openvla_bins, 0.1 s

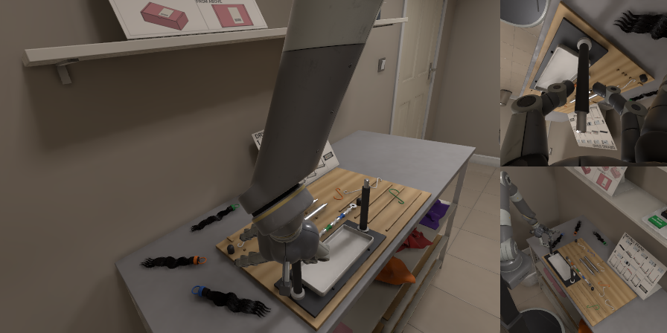R 100 202 582, 23 56 79, -96 0 29, 30, tips 0 -28 176, 30 123 158, 0 25 178, -30 122 158. Base. Camera 588, -12 -90 -42

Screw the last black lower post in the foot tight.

128 125 128 112 110 119 50 128 128 128 128 128 128 128 128 128 128 128 128 128 128 128
